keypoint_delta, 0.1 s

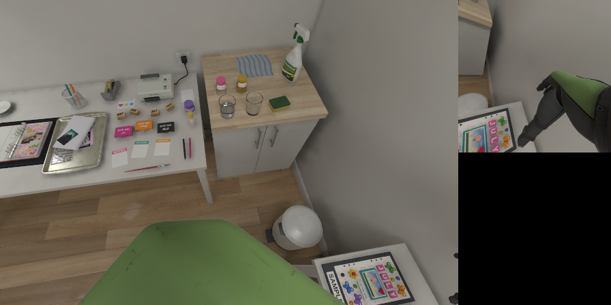R 592 599 -31, 0 100 0, 57 0 82, 72, tips 15 -12 123, 15 106 124, 6 43 74, -10 40 66. Base. Head 35 60. Camera 821, 0 87 50, 100 0 0

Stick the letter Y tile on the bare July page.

R500500500502500504497500497t500500500i500500500m500500500r500499500 B509500430
